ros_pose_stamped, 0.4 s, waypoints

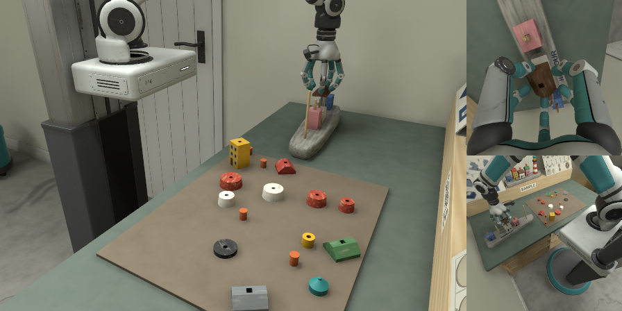R 536 381 977, 0 -1 -100, -27 96 -1, 59, tips 0 -39 147, 31 -10 145, 21 29 145, -23 32 147, -33 -11 145. Base. Camera 741 -794 1292, -36 82 -44, 91 41 1
pose: {position: {x: 0.5357, y: 0.3812, z: 0.9768}, orientation: {x: -0.136, y: 0.991, z: -0.004, w: 0.002}}
gripper: {position: 0.0594}
thumb: {thumb_x: 0.0000, thumb_y: -0.0387, thumb_z: 0.1467}
index: {index_x: 0.0310, index_y: -0.0100, index_z: 0.1452}
middle: {middle_x: 0.0206, middle_y: 0.0287, middle_z: 0.1452}
ring: {ring_x: -0.0227, ring_y: 0.0318, ring_z: 0.1465}
little: {little_x: -0.0327, little_y: -0.0106, little_z: 0.1453}
base: {forward: 0.0000, left: 0.0000, turn_left: 0.000}

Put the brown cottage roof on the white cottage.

pose: {position: {x: 0.5358, y: 0.3818, z: 0.9725}, orientation: {x: -0.137, y: 0.991, z: -0.003, w: 0.002}}
gripper: {position: 0.0423}
thumb: {thumb_x: 0.0000, thumb_y: -0.0333, thumb_z: 0.1449}
index: {index_x: 0.0290, index_y: -0.0098, index_z: 0.1450}
middle: {middle_x: 0.0191, middle_y: 0.0275, middle_z: 0.1450}
ring: {ring_x: -0.0197, ring_y: 0.0239, ring_z: 0.1446}
little: {little_x: -0.0307, little_y: -0.0104, little_z: 0.1451}
base: {forward: -0.0001, left: 0.0002, turn_left: 0.000}
